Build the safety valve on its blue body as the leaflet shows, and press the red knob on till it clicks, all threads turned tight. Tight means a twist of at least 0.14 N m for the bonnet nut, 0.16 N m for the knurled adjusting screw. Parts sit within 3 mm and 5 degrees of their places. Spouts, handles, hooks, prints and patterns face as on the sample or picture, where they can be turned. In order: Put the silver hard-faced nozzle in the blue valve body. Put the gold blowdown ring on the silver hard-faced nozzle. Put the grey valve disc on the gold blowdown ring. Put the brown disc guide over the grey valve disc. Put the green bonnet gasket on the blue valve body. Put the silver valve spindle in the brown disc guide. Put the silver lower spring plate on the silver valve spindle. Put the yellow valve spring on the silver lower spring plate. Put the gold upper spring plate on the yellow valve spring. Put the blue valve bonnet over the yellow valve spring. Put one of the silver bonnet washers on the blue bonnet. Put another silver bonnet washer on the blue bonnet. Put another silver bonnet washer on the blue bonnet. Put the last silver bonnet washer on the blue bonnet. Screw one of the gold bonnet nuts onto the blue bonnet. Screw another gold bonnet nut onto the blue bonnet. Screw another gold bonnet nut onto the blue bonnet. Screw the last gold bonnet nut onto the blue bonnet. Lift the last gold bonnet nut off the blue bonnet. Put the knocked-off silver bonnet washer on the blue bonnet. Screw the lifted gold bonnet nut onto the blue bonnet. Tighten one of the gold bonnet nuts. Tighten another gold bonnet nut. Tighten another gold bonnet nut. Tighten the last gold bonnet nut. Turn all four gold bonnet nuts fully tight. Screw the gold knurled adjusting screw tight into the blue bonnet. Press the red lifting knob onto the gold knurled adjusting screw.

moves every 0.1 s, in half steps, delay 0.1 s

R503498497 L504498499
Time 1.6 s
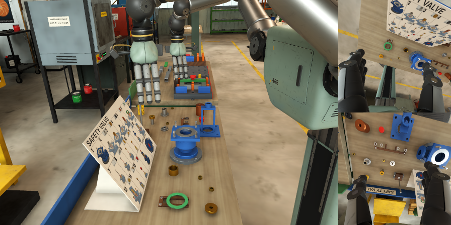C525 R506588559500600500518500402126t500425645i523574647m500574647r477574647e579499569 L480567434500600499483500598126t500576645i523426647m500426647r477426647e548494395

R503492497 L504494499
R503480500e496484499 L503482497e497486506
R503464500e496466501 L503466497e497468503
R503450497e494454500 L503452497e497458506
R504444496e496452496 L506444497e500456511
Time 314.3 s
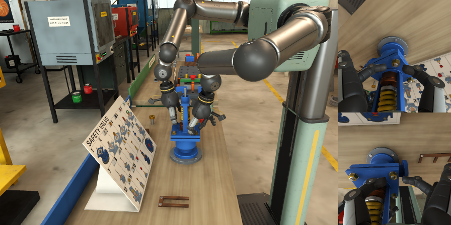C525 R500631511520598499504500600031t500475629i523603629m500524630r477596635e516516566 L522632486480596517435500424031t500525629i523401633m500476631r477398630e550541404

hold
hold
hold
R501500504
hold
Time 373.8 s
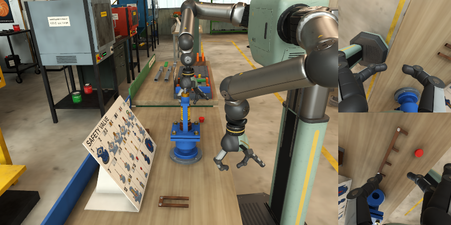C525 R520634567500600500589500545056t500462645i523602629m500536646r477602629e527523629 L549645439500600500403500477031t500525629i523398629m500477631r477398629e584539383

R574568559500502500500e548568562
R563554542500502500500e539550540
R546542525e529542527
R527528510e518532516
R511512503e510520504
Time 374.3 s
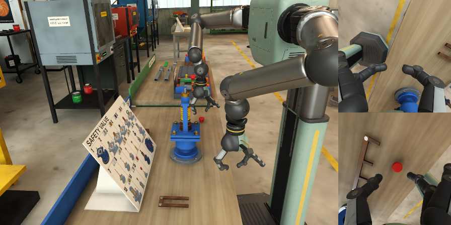C525 R537651581500600500590500543056t500462645i523602629m500536646r477602629e539539644 L549645439500600500403500477031t500525629i523398629m500477631r477398629e584539383

R503502500e503508500
Re499500499
hold
R501504501t500503500m500498500
R501522504t500505500m500495500
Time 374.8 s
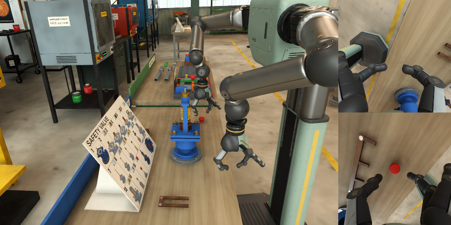C525 R538653582500600500590500543056t500462645i523602629m500536646r477602629e540542645 L549645439500600500403500477031t500525629i523398629m500477631r477398629e584539383

R501536507
R501538504t500505500m500495500
R501528501t500505500m500496500
R501514501t500505500m500496500
Rt500505500m500496500
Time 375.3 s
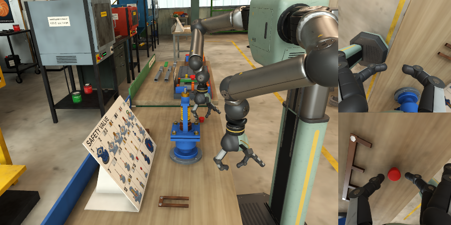C525 R538660582500600500590500543045t500468645i523602629m500531646r477602629e540546644 L549645439500600500403500477031t500525629i523398629m500477631r477398629e584539383

Rt500505500m500496500
Rt500505500m500496500
Rt500505500m500496500
Rt500505500m500496500
Rt500505500m500496500
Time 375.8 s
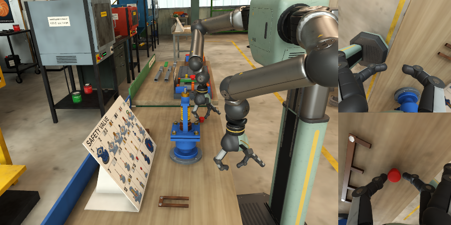C525 R538661583500600500590500543033t500475645i523602629m500525646r477602629e540546644 L549645439500600500403500477031t500525629i523398629m500477631r477398629e584539383

Rt500505500m500496500
Rt500503499m500495499
Rt500519492i500496503m500471487r500498502
R503496500t500533482i500494505m500453470r500495504
R501488499t500539476i500494505m500447460r500493506
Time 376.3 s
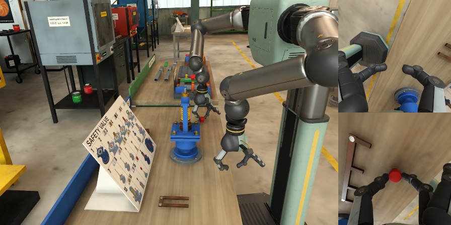C525 R538661583500600500590500543024t500479644i523600631m500521646r477602630e540546644 L549645439500600500403500477031t500525629i523398629m500477631r477398629e584539383

R500474494i500494505r500493505
R496458482i500494505m500447460r500494505
R488438459i500493505r500493505e465470470
R484424437i500493504r500493504e449462450
R480412422i500493504r500495503e442458434
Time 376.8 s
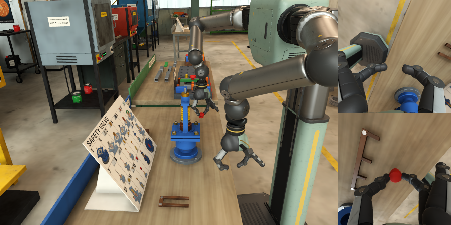C525 R536650576500600499590501543022t500481643i523591638m500521645r477592638e537542641 L549645439500600500403500477031t500525629i523398629m500477631r477398629e584539383

R477408416i500493504r500495503e442450425
R479404415i500493504r500493504e446442421
R479402415i500493504r500494503e453418414
R480406416e463406413
R477404416i500496501r500497501e477398413
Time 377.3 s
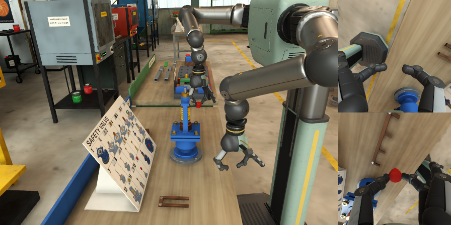C525 R529624553500600500590500543022t500481643i523581644m500521645r477582643e523527622 L549645439500600500403500477031t500525629i523398629m500477631r477398629e584539383

R477406416r500497501e489412422
R477406413e500408422
R479410415e507416424
R477408413e511432425
R477410413e515440427
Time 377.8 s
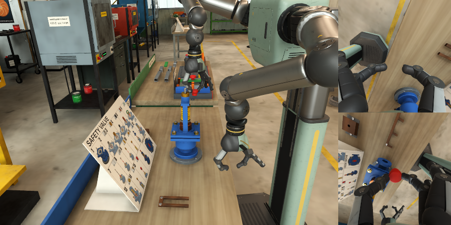C525 R523599530500600500590500543022t500481643i523578645m500521645r477579645e520501599 L549645438500600500403500477031t500525629i523398629m500477631r477398629e584539383

R476412412e525432420
R475416408e528440417
R475424408e527458413
R477444413
R481468429
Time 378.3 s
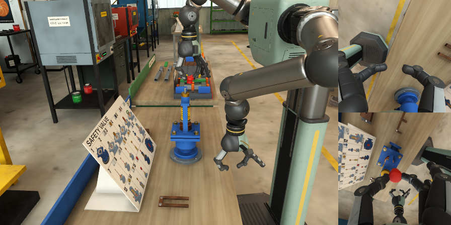C525 R515577504500600500590500543022t500481643i523578645m500521645r477579645e526485577 L549645438500600500403500477031t500525629i523398629m500477631r477398629e584539383

R488496453
R493510479
R499508496
hold
hold
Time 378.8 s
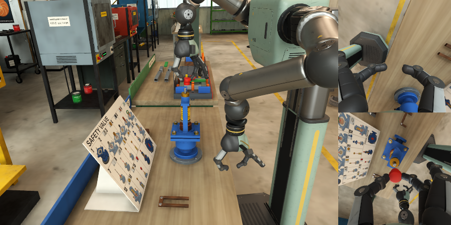C525 R512576495500600500590500543022t500481643i523578645m500521645r477579645e528485566 L549645439500600500403500477031t500525629i523398629m500477631r477398629e584539383

hold
hold
hold
R501502504
R498504507
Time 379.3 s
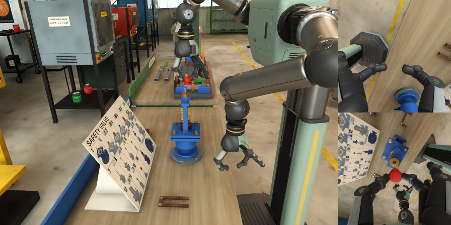C525 R512576495500600499590500543022t500481643i523578645m500521645r477579645e528485566 L549645438500600500403500477031t500525629i523398629m500477631r477398629e584539383

R498504510
R498504510
R498506510
R498506510
R498506510
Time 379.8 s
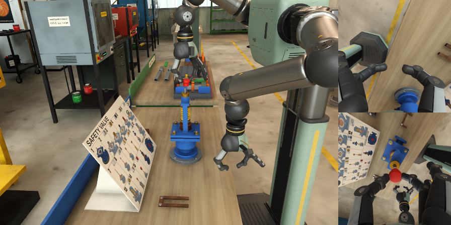C525 R511578497500600499590500543022t500481643i523578645m500521645r477579645e527486567 L549645438500600500403500477031t500525629i523398629m500477631r477398629e584539383

R498506507
R500506506
R501508504
R503510503
R503508503
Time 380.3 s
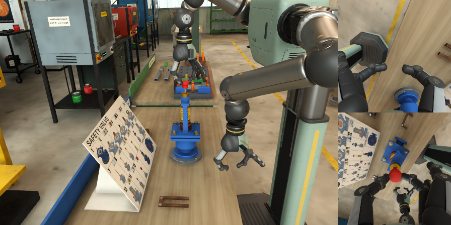C525 R511580498500600499590500543022t500481643i523578645m500521645r477579645e526487568 L549645438500600500403500477031t500525629i523398629m500477631r477398629e584539383

R503508503
R503508503
R503508503
R501508501
hold
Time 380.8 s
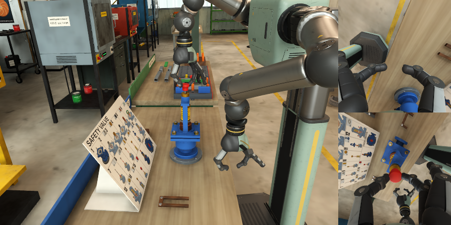C525 R511583498500600499590500543022t500481643i523578645m500521645r477579645e525489568 L549645438500600500403500477031t500525629i523398629m500477631r477398629e584539383

R503500503
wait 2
R501502501
R501506501
R503512503
R503516503
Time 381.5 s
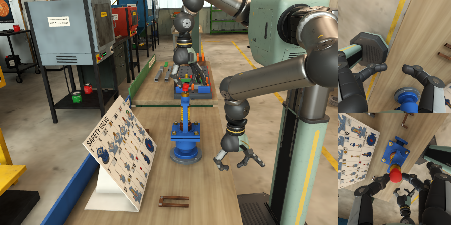C525 R511583498500600499590500543022t500481643i523578645m500521645r477579645e525489568 L549645438500600500403500477031t500525629i523398629m500477631r477398629e584539383

R501518504
R501520504
R503522503
hold
hold
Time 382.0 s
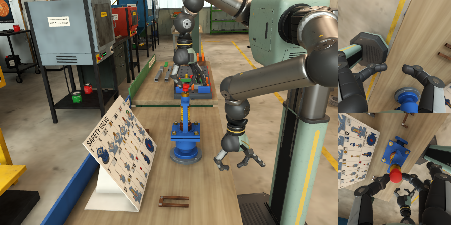C525 R511584497500600499590501543022t500482643i523578645m500522645r477579645e525490568 L550645439500600500403500477031t500525629i523398629m500477631r477398629e584539383

hold
R503526506
R503530506
R504532504
R503534503501500499500
hold
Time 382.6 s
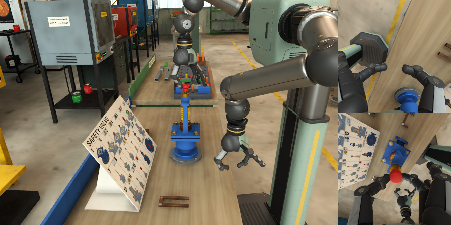C525 R511584497500600499590501543022t500482643i523578645m500522644r477579645e524490568 L550645439500600500403500477031t500525629i523398629m500477631r477398629e584539383

R504536504i500500501m500446462r500499501
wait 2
R504530504
R504524504
R504518504
R504514504
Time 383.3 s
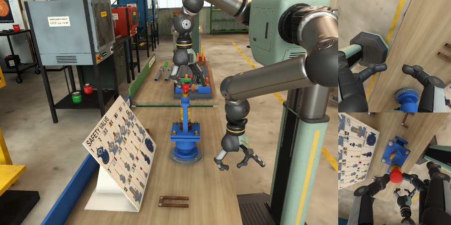C525 R510584497500600499591500542022t500482642i523578645m500522644r477578645e524490567 L550645439500600500403500477031t500525629i523398629m500477631r477398629e584539383

R504508504
R504504504
hold
hold
hold
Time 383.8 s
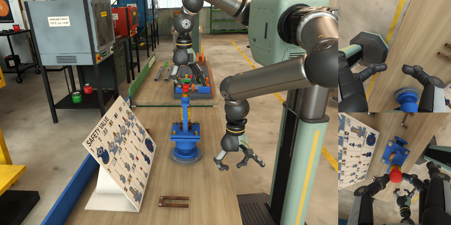C525 R511584498500600500590500543022t500482643i523578645m500522644r477578645e525490567 L549645438500600500403500477031t500525629i523398629m500477631r477398629e584539383

R503500503
R503494503
R503494503
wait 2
Rt500520491m500468486
Rt500501500m500499500
Rt500499500m500500501
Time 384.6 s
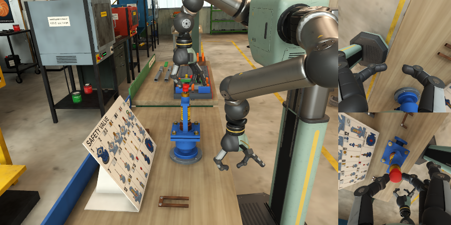C525 R511584498501600500590500543023t500481643i523578645m500522645r477578646e525490568 L549645438500600500403500477031t500525629i523398629m500477631r477398629e584539383

Rm500500499
Rt500500499m500500499
Rt500500499
Rt500496500i500502499m500504500r500502499
Rt500488501i500513493m500509501r500513493
Rt500486501i500518489m500511501r500519489
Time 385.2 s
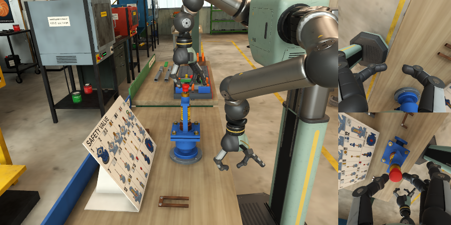C525 R511583498500600500590500543031t500477643i523579645m500526645r477579645e525489568 L549645438500600500403500477031t500525629i523398629m500477631r477398629e584539383

Rt500489501i500518488m500507501r500518488
Rt500494501i500512491
Ri500508493
Ri500505496r500506494
hold
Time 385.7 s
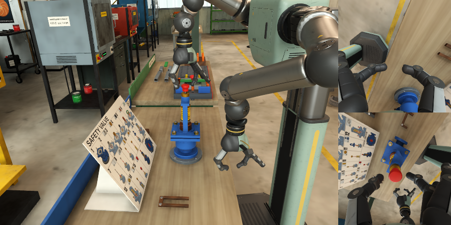C525 R511583498500600500590500543052t500465645i523600631m500534646r477595636e525489568 L549645438500600500403500477031t500525629i523398629m500477631r477398629e584539383

Ri500502499
R503498503
Rr500506495
hold
R500490506r500503497
R496472513r500502498
R481460532
